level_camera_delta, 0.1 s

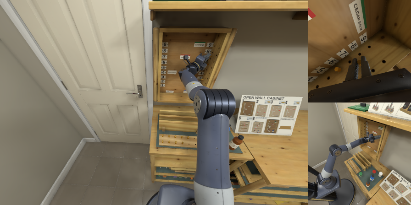R 353 209 709, 74 -30 60, -3 -91 -41, 10. Base. Camera 1563, 0 65 76, 100 0 0

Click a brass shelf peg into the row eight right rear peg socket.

R502492516500498499490 B500500500
